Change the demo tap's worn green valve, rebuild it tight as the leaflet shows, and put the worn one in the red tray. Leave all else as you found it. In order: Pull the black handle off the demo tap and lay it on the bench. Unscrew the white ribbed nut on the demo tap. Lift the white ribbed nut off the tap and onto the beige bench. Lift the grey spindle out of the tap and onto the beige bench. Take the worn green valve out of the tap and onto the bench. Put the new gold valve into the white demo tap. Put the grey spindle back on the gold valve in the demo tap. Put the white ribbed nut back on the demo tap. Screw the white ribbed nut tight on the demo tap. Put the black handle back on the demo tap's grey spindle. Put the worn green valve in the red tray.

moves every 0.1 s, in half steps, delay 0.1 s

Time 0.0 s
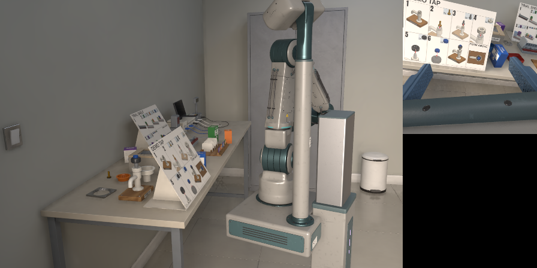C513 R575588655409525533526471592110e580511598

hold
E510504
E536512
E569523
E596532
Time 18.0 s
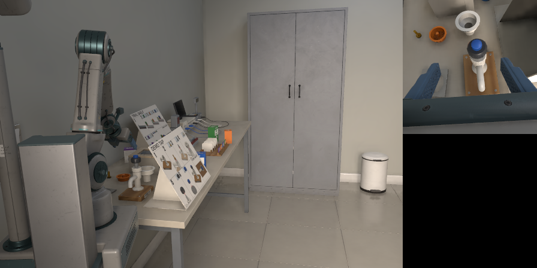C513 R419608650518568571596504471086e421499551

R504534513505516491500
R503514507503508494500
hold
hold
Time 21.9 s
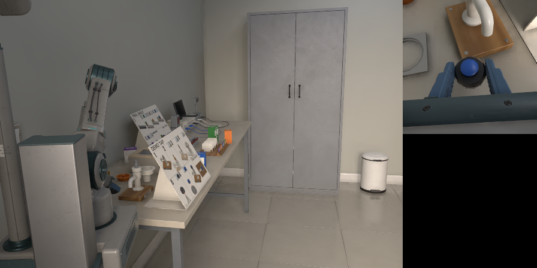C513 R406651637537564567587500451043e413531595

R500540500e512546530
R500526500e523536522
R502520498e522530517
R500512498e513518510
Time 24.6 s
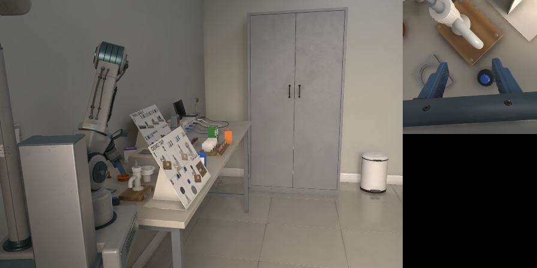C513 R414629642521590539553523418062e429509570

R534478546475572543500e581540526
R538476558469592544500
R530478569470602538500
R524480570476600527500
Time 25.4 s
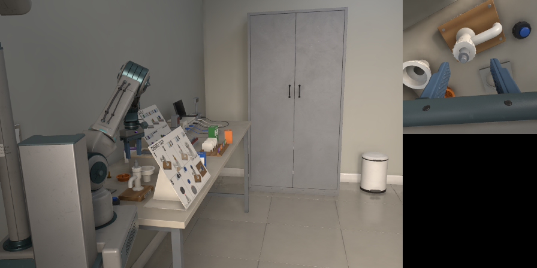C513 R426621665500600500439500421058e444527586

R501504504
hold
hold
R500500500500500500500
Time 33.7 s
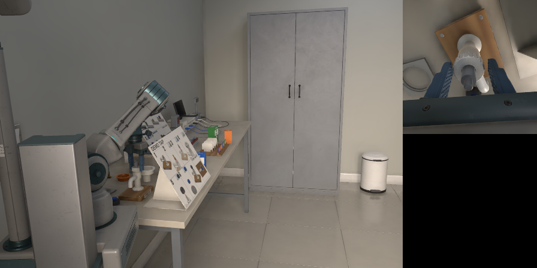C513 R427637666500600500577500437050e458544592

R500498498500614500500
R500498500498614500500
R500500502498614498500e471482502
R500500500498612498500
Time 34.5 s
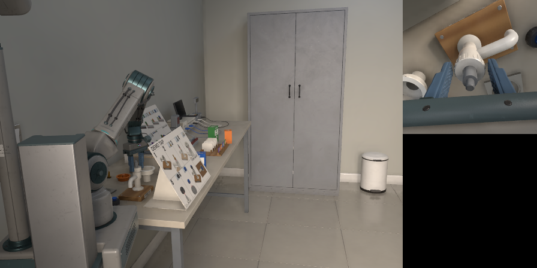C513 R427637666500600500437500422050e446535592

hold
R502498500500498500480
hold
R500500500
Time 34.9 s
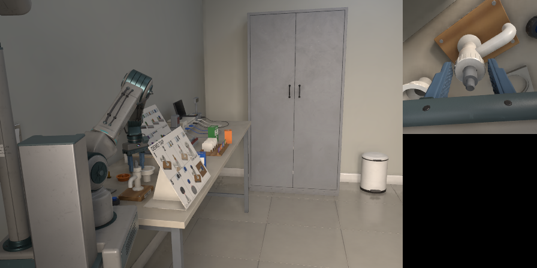C513 R427637666500600500431500427049e445535592

hold
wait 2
R500500500500468500500
R500500500500432500500
R500500500500406500500
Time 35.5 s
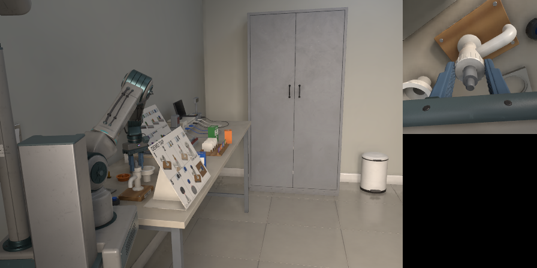C513 R427637666500600500438500422041e446535592

R500500500500394500500
R500500500502388502500
R500500498502386502500
R500500498500386502500
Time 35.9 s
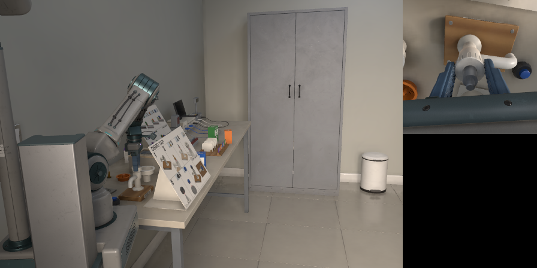C513 R427637666500600500507500400041e452539592

R500500498500386500500
R498500498502386502500e533528499
R501500496502386502500
R501500496500386502500
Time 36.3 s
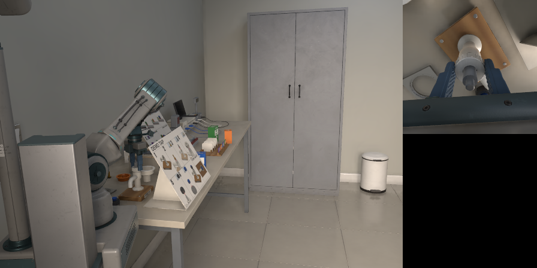C513 R427637666500600500578500438041e458544592

R501500496500384502500
R501500496500384502500
R501500496500386502500
R501500496500386502500e527532498
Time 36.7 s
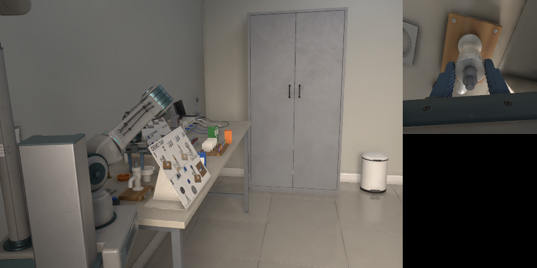C513 R427636666501600500598499517041e463550592

R501500496500386502500
R503500496499386504500
R503500496500386502500
R503500496500386502500
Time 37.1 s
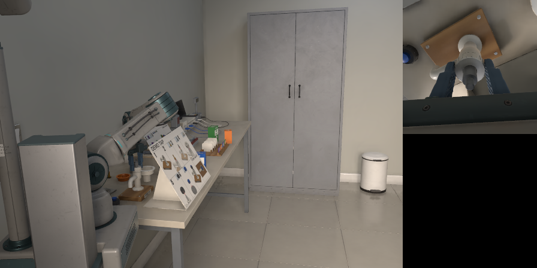C513 R427636666500600501554499584041e467556592

R503500496498386502500
R503500496498386500500
R502500498500386500500e512528502
R502500498500386502500
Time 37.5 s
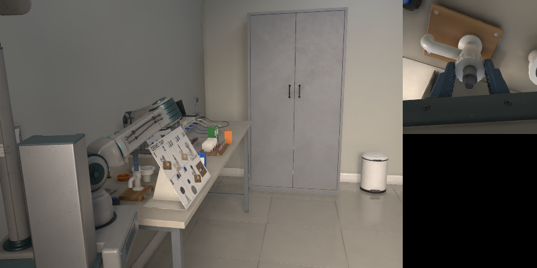C513 R427636666500600501474499596041e470560592

R502500498500386502500
R502500498500386500500
R502500498502388500500
R500500498502398502500
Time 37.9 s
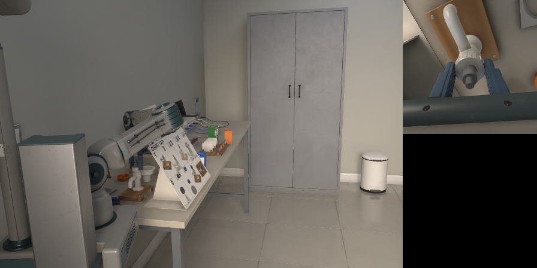C513 R427636666500600500411500545040e472565593

R500500498500416502500e506520501
R500500498500450502500
hold
hold
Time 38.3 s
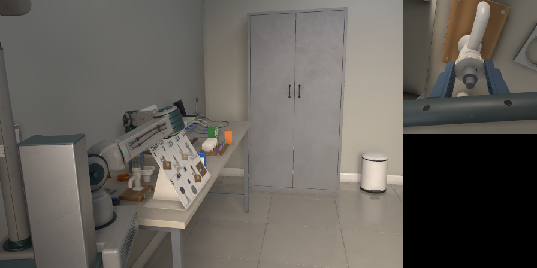C513 R427636666500600500401500488040e473568593

hold
R500500498500500502514
R500500498500500502510
hold
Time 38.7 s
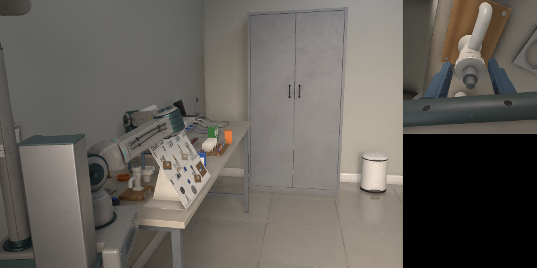C513 R427636666500600500401500486054e473568593

hold
R498500502500518500500
R500500500500550498500
R500500500500580498500
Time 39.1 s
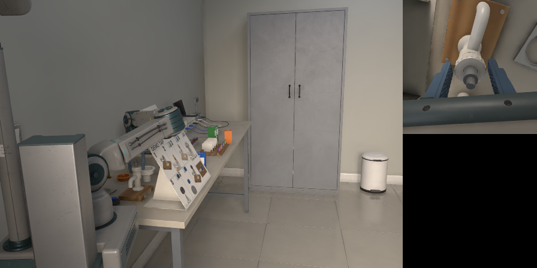C513 R427636666500600500400500496050e473568593

R500500500500600500500e496486499
R500500500500610500500
R500500500498614500500
R498498500498614500500
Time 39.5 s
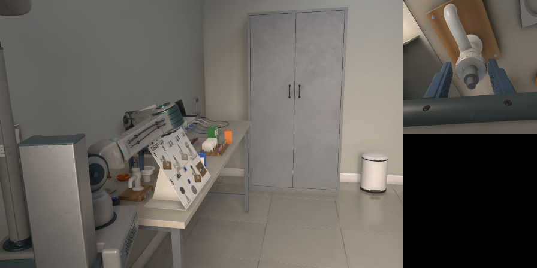C513 R427636666500600500423500564050e472565592

R500500500498614498500e492482499
R502500500500616498500
R500500500500616498500
R500498500500614500500
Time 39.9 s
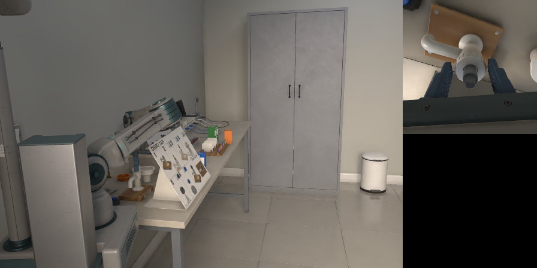C513 R427636666500600500497500600050e470560592

R500498500500614500500e490478499
R502500500500614498500
R500502498498614498500
R498500500500614500500
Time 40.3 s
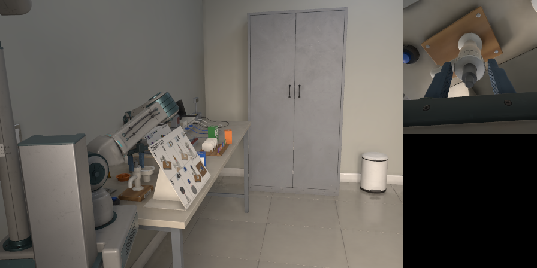C513 R427636666500600500571500570050e467555592

R500498500500614500500
R502498500500614498500e484478500
R500500500498614498500
R500500500498614500500
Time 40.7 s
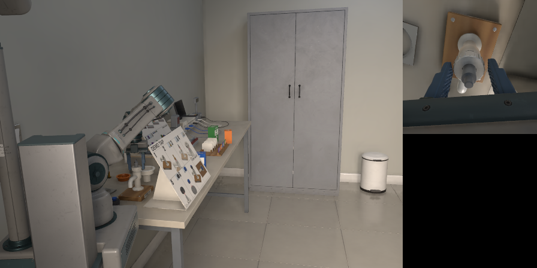C513 R427636666500600500600500494050e463549592

R500498500500614500500
R500498500500614498500
R500500500498614498500
R500500502498614500500
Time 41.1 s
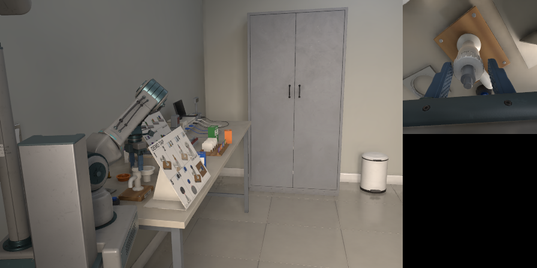C513 R427636666500600500563500422050e458544592

R500500500500614500500
R500500500500614498500e474480500
R500500500498614498500
R502500500498606498500
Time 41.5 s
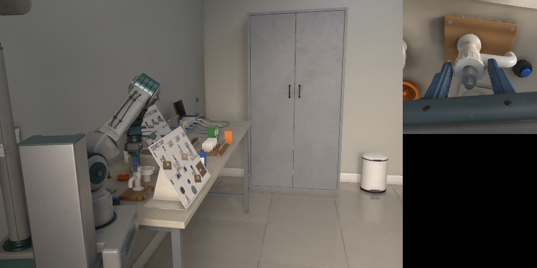C513 R427636666500600500484500401050e452539592

R500498500500594500500
R500498500500566500500
R500500500500532500500
hold
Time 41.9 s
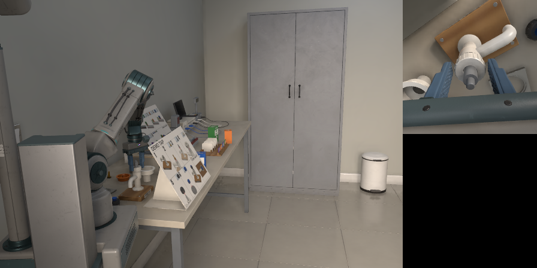C513 R427636666500600500432500427050e446535592

hold
R500498498500500500480
hold
R500500500
hold
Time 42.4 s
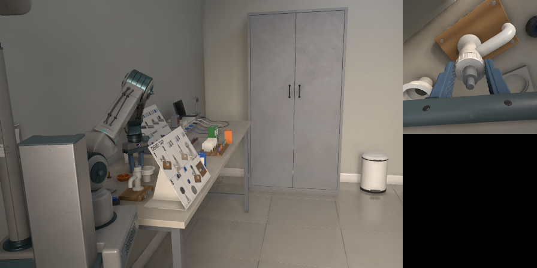C513 R427636666500600500431500428041e446535592

hold
hold
R500500500500466500500
R500500500500430500500
R500500500500406500500
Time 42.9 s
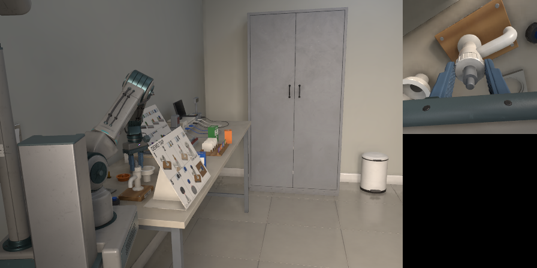C513 R427636666500600500444500417041e447535592

R500500500500394500500
R500500500500388502500
R500500498502386502500
R500500498502386502500
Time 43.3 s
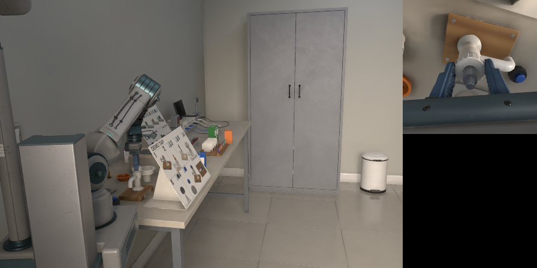C513 R427636666500600500517500401041e452539592

R498500498500386502500
R499500496500386502500e535530499
R499500496502384502500
R501500496500384502500
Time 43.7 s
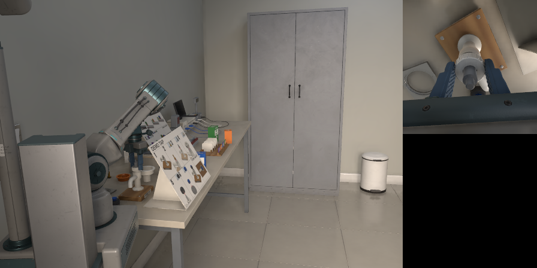C513 R427636666501600500585499447041e458544592

R501500496499386504500
R501500496499386504500
R501500496500386502500
R501500494500386502500
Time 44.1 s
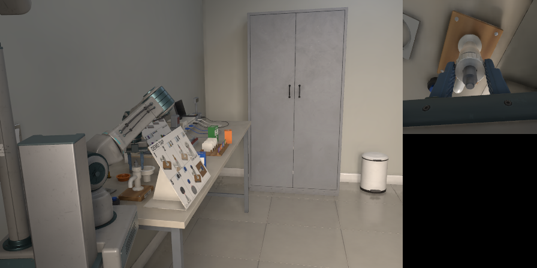C513 R427636667501600501596499527041e463550592

R501500494498386502500
R503500496498386502500e520534501
R503500496498386502500
R503500496498386502500
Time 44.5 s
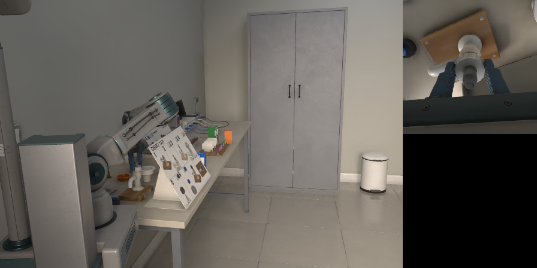C513 R427636666500600501544499590041e467555592

R503500496498386502500
R503500496498386502500
R503500496498386502500
R502500498500386502500e510528503
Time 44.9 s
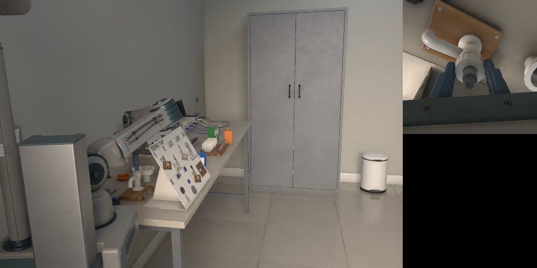C513 R427636666500600501464499593041e470561592

R502500498500386500500
R502500498500386500500
R502500498500388502500
R502500500500398502500e508524501
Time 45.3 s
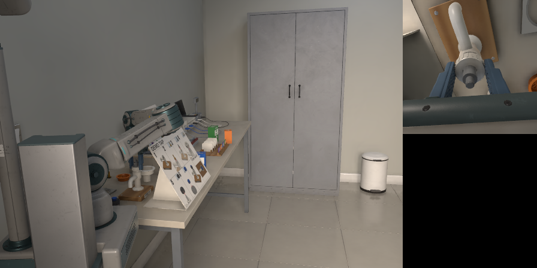C513 R427636666500600500407500536041e472565593

R502500500500416502500
R500500500500450502500
hold
R500500500
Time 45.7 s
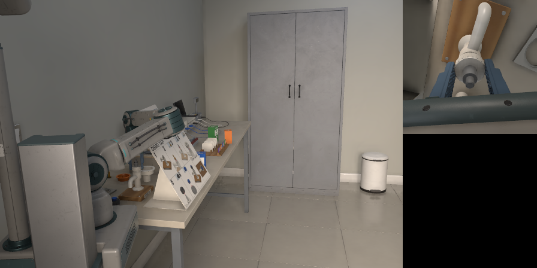C513 R427636666501600500401501487041e473568593

hold
R500500500500500502514
R500500500500500502509
hold
hold
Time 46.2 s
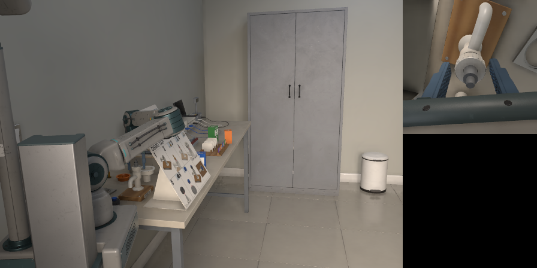C513 R427636666500600500401500487050e473569593

R500498500500506500500
R500500500500534500500
R500500500500566500500
R500500500500590498500
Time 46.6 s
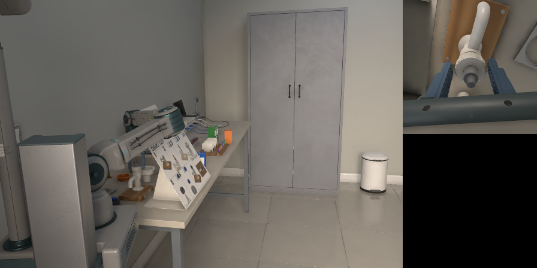C513 R427636666500600500400500497050e473568593

R500498498500606498500e496486499
R498500500500612500500
R500500500498614500500
R500500500498614500500
